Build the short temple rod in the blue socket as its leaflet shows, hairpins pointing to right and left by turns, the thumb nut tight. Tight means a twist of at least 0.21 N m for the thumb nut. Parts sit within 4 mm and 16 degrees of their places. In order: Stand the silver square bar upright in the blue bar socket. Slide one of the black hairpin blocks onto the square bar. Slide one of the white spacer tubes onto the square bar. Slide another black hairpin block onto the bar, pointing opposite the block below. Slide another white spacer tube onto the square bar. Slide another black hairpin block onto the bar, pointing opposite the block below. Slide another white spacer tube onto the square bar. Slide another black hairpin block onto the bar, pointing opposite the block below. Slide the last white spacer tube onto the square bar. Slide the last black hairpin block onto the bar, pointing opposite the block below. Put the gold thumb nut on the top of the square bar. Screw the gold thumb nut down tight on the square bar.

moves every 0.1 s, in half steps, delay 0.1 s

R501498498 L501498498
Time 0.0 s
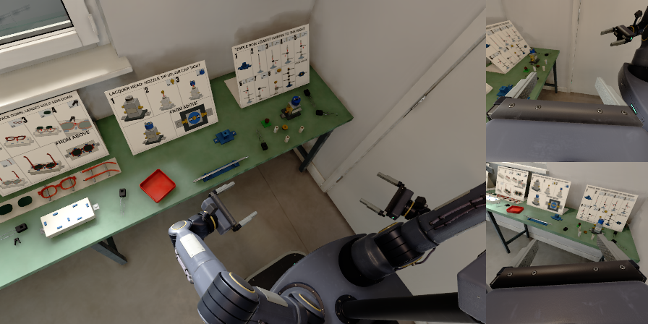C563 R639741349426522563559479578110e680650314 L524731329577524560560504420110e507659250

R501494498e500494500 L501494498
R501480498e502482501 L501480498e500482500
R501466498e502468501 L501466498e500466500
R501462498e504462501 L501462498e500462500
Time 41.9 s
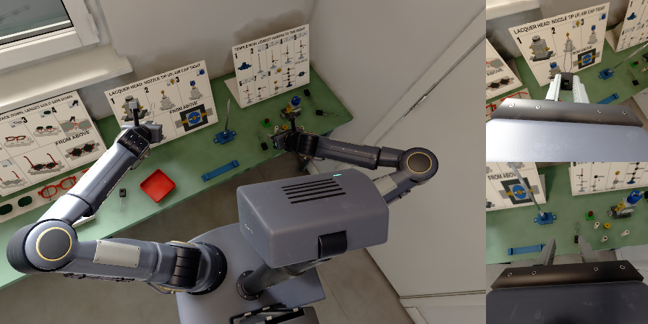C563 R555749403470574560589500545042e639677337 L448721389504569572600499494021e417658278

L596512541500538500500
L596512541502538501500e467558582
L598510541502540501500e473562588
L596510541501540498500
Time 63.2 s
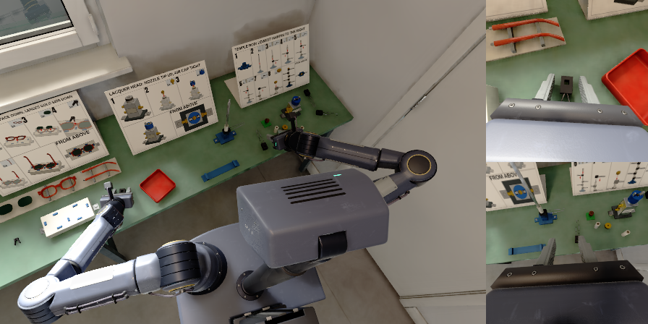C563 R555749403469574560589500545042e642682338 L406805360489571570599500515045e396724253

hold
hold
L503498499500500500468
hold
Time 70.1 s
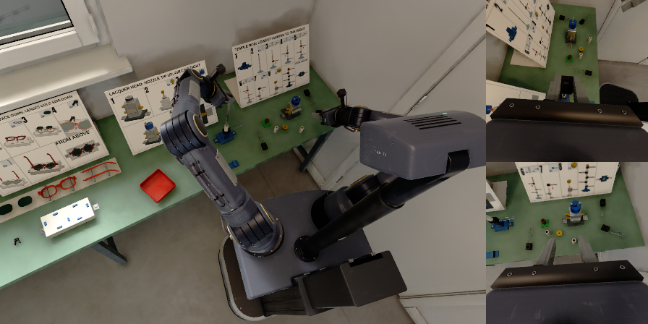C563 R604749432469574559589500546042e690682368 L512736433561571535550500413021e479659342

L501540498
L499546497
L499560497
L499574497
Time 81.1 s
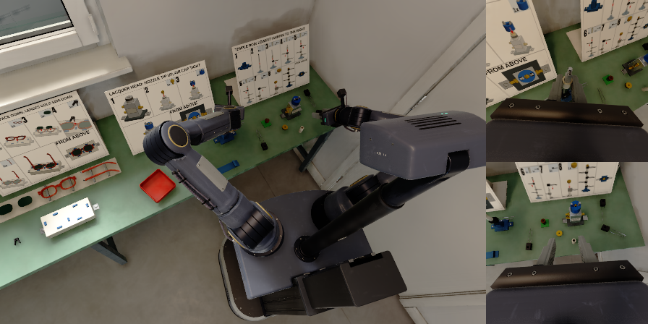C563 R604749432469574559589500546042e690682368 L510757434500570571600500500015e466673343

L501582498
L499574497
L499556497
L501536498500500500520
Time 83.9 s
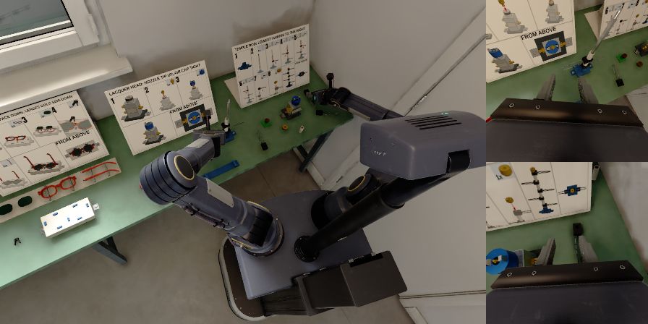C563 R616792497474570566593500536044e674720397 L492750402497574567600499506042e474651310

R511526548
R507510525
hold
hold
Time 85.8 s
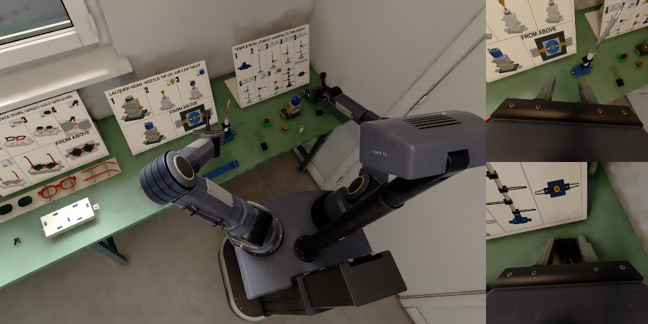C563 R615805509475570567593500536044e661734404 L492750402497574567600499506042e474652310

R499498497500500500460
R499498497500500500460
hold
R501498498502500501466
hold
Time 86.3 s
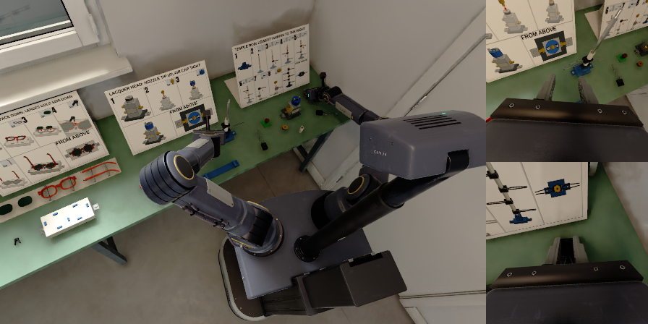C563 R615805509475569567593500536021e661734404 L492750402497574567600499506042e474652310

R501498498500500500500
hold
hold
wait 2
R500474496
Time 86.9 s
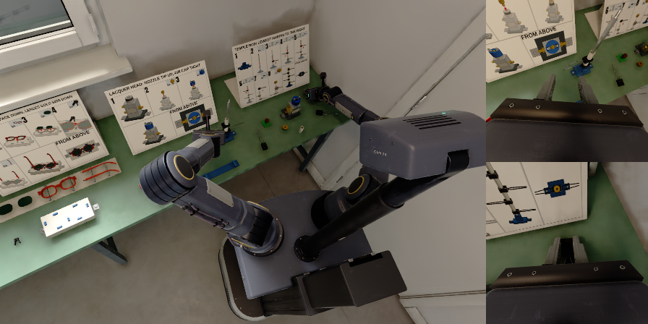C563 R615805509475570567593500536021e661734404 L492750402497574567600499506042e474652310

R499448491
R493424484500494500500e526456493
R480414475500486500500e530458490
R460404465500474500500e531458487
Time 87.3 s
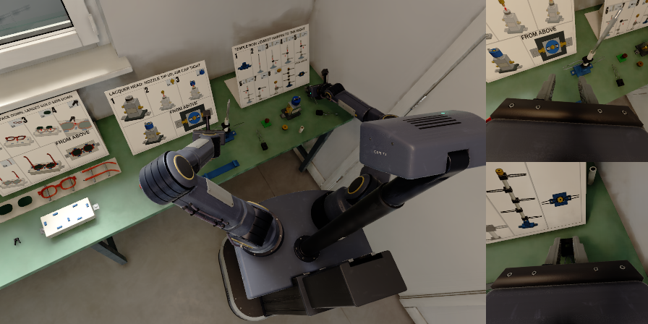C563 R614794507473569567592500538021e666725402 L492750402497574567600499506042e473652310

R444406456500466500500e528464485
R438404451500462500500
R437404449500462500500
R437404449500462500500
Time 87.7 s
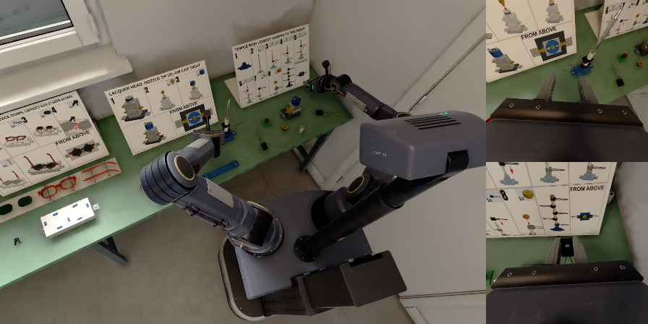C563 R604775498459569559581499558021e671717400 L492750402497574567600499506042e474652310

R438406449499462502500
R438404449499462502500
R438404449500462500500 L501498498
R439406448500462500500
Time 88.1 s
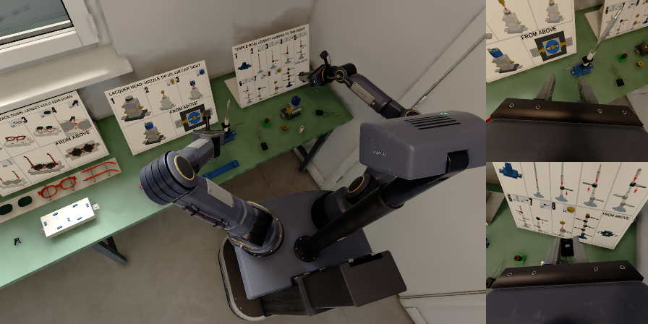C563 R591755488445569546563499577021e672712399 L492750402497574567600499506042e474652310

R439406448500462500500
R439404448500462500500
R439406448500462500500
R438412445500462500500
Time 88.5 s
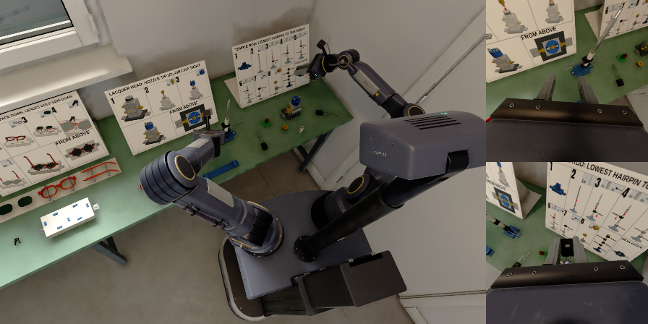C563 R579736478435570530540499591021e667706401 L492750402497574567600499506042e474651310

R435420442499462502500
R427436436497460501500
R423456430498460499500
R418482426500462500500
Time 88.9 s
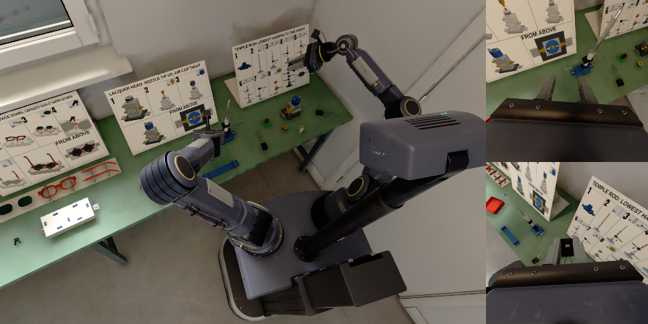C563 R565722465429570510513500599021e657701406 L492750402497574567600499506042e474651310

R413502422500462500500
R412516419500462500500
R413520422500462500500
R412524419500462500500
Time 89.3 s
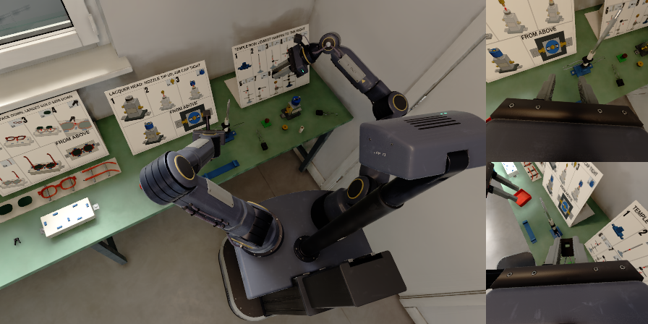C563 R547722450429570491487500599021e647704410 L492750402497574567600499506042e474651310

R414524420500462500500
R418522424500464500500
R423520428500468500500
R439516443500474500500
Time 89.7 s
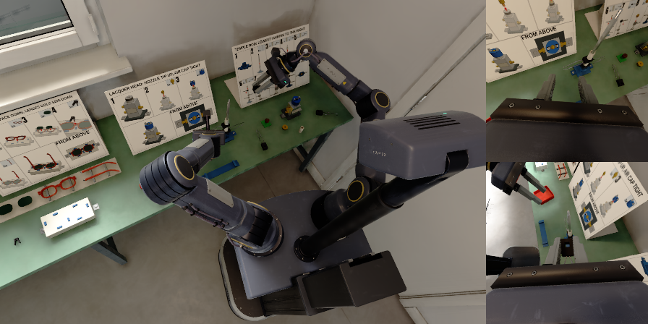C563 R529727434434570472461500592021e632707413 L492750402497574567600499506042e474651310

R458512459500482500500
R482504480499490502500
R495500491
hold
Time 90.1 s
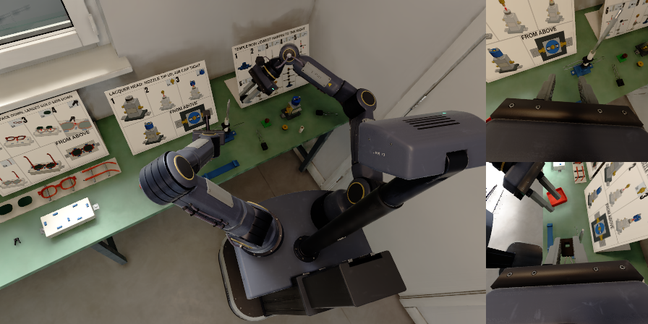C563 R522730427438570465450500587021e626709414 L492750402497574567600499506042e474651310

R503498499
hold
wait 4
R503500497
hold
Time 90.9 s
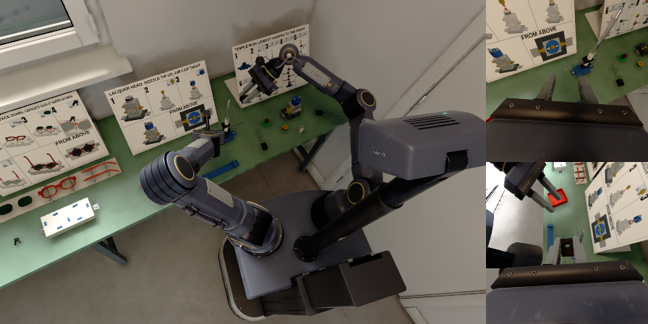C563 R522730427437570465451500587021e626709414 L492750402497574567600499506042e474651310

R503498499
hold
R498498499
R484502502
R467506508
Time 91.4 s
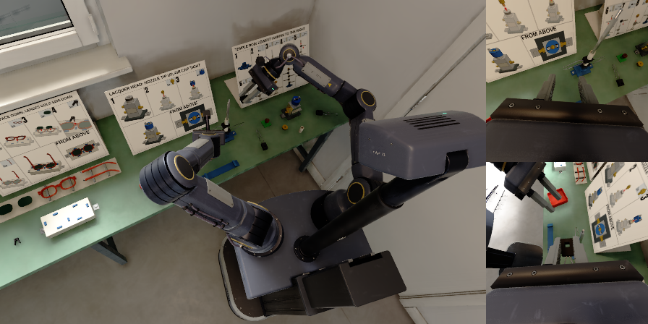C563 R521730427437569465451500587021e625709414 L492750402497574567600499506042e474651310

R452506511
R448508511
R456510508
R467514506
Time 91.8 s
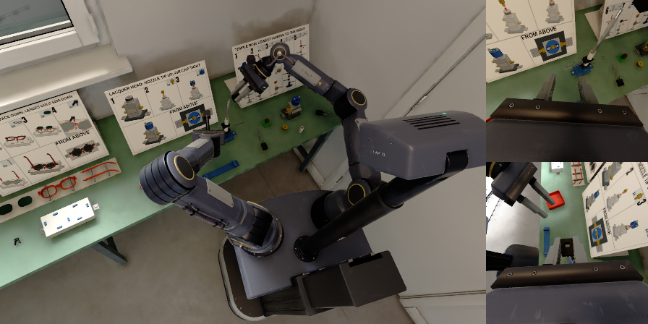C563 R512732430438570464450500587021e614709413 L492750402497574567600499506042e474651310

R481516503
R496516500
hold
R503502499 L501498498499500502500
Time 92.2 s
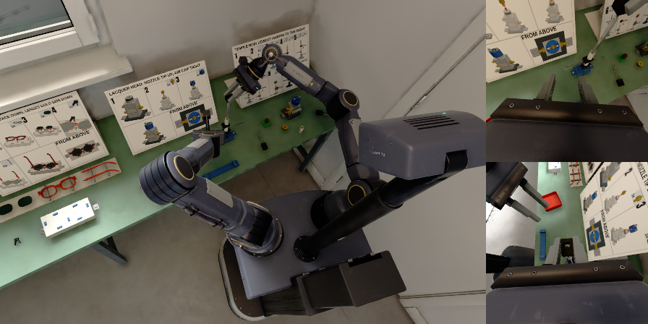C563 R508735431437570465451500587021e612711413 L492750402497574567600499506042e474651310

L501498498e495504502
hold
hold
R503514499
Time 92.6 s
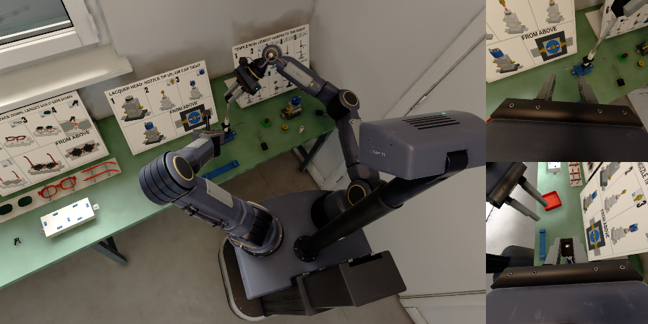C563 R508735431437570465451500587021e611711413 L491750402496574567600500506042e473652310

R503530499
R503546499
R503556497
R503572497
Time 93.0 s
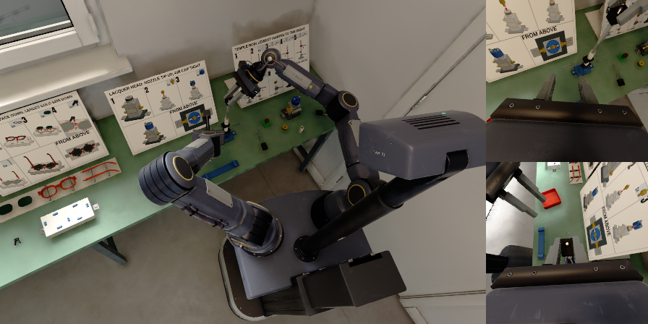C563 R508742431437570465451500587021e612715413 L492750402496574567600500506042e474652310

R504586500
R503590499
R503580499
R503558499
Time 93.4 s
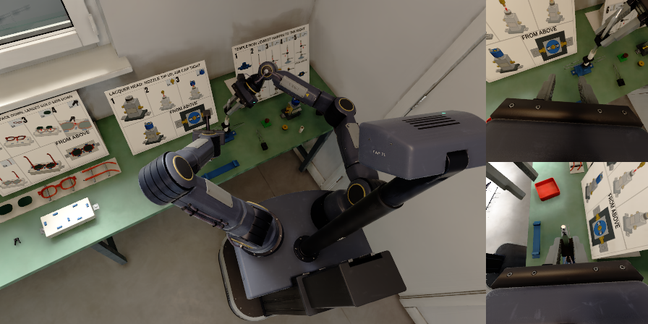C563 R508759431437569464451500587021e614725413 L492750402496574567600500506042e474652310

R503540499503500499519
R503518499
R503504499500500500500
hold
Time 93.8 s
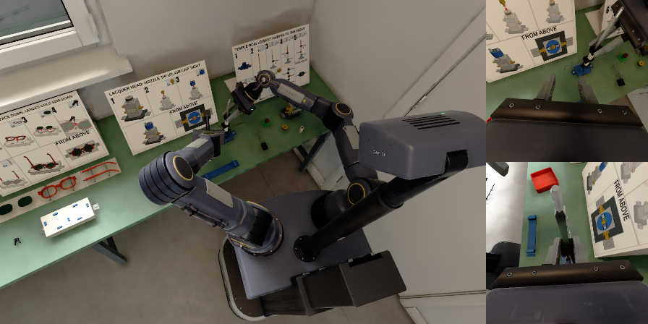C563 R508767431438570465450499587037e614728413 L492750402496574567600500506042e474652310

hold
hold
R517488507
R535476516
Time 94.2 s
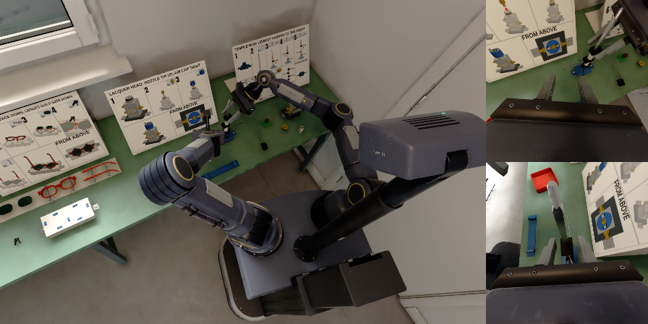C563 R508767431438570465451500587040e614728413 L492750402496574567600500506042e474652310

R556466522500506500500
R567464521500512500500
R584464517500522500500e597490500
R596466513500532500500e618492491
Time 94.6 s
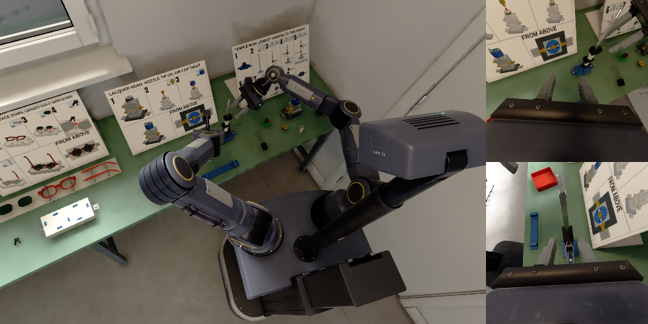C563 R520760435436570469456500590040e628725414 L492750402496574567600500506042e474652309

R604468510500536500500e626486482
R604468510500538500500 Le497500503
R602474509499538497500
R600480508499536497500
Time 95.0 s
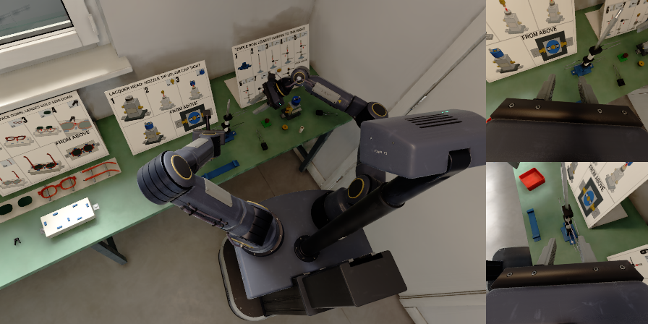C563 R541754438430570486481500598040e654720409 L492750402496574567600500506042e473652310

R598494507500536500500
R596510508500538500500
R589528508498538499500
R585542508498536499500
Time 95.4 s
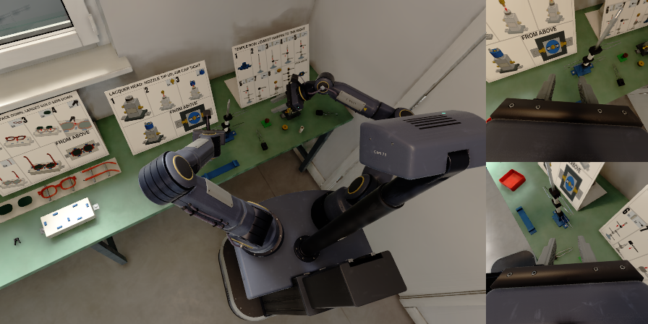C563 R560754440429571505507500600040e673716399 L492750402496574567600500506042e473652310

R583560508500538500500
R581570509501538498500
R579576508501538498500
R579574508501536498500e541504458
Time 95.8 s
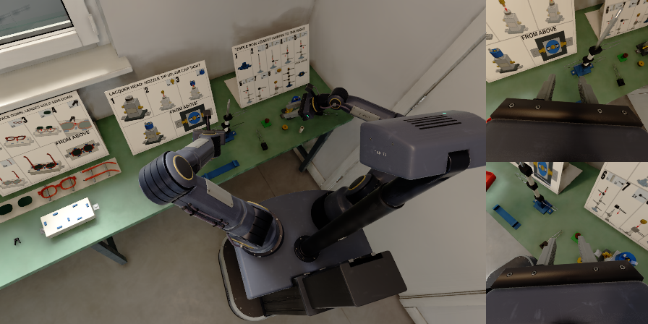C563 R577767442434571524534500594040e685715388 L492750402496574567600500506042e473652310

R579576506500536500500e535512460
R581576507498538499500e532520463
R575572506499536497500e531536461
R569566506501534498500
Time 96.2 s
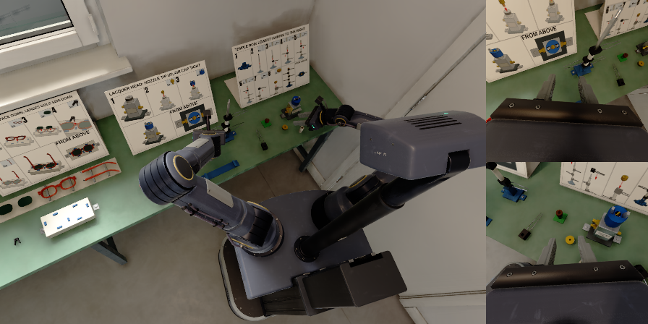C563 R594783444443572540557500582040e692719380 L492750402496574567600500506042e474652310

R556552505501528498500
R540538503500520500500
R521518502
R507506499
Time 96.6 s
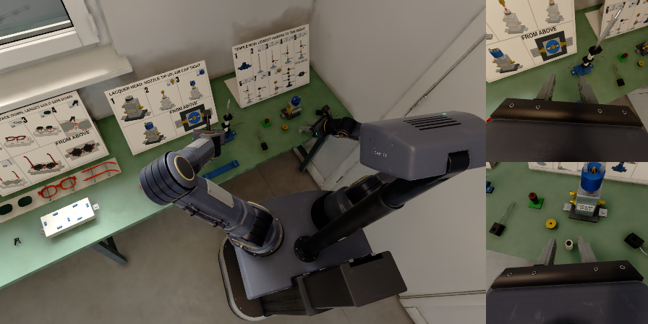C563 R604793445450572549570500571040e695727374 L492750402496574567600500506042e474652310

R503498499501500498500
R501498498
hold
hold
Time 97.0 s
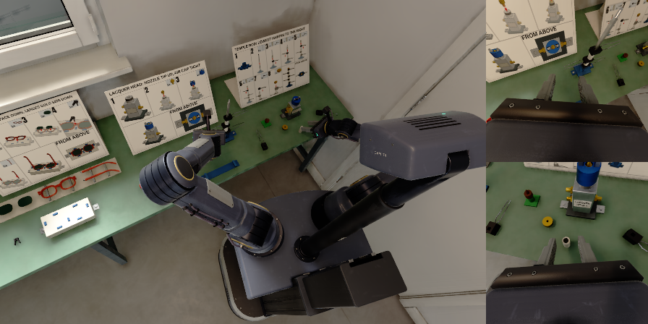C563 R604793445451572549571500571040e695727374 L492750402496574567600500506042e474652310

hold
R499498497
R497498497
hold
R498500499
hold
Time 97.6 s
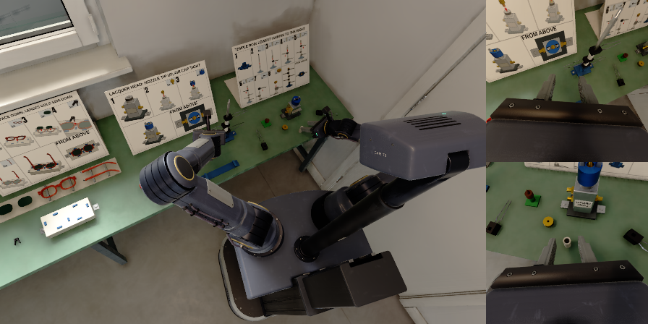C563 R604793445451572549571500571040e695728374 L492750402496574567600500506042e474652310

hold
R491512505
R485526511
R485536511
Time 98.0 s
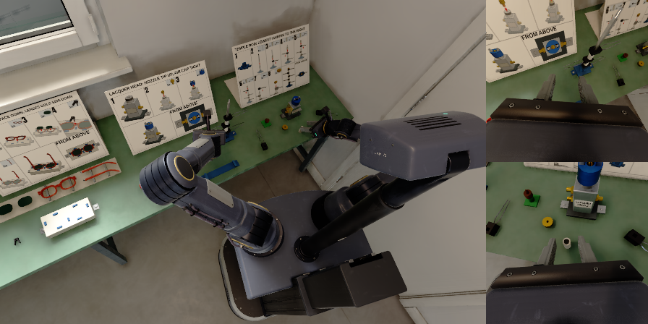C563 R602796446451572549570500571040e693730376 L492750402496574567600500506042e474652310

R491536507e487538506
R495532502
R498526499
R501514498
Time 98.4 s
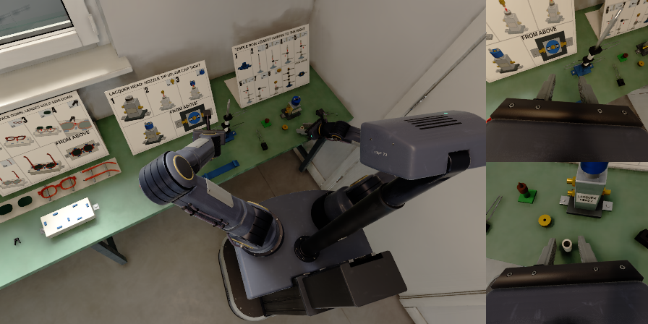C563 R601803447451572549570500571040e691736377 L492750402496574567600500506042e473652310

R501504498
hold
R498498499499500502460
hold
R501498498
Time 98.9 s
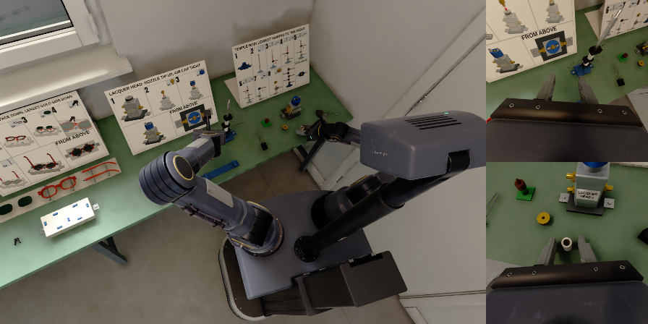C563 R601804447451572549571500571040e691737377 L492750402496574567600500506042e473652310

hold
R501498498
hold
hold
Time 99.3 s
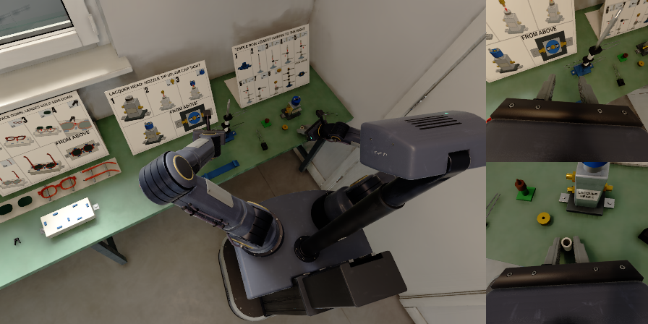C563 R601804447450572549571500571016e691737377 L492750402496574567600500506042e473652310

hold
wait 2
R501476496
R500452494
R480430492500498500500e500466511
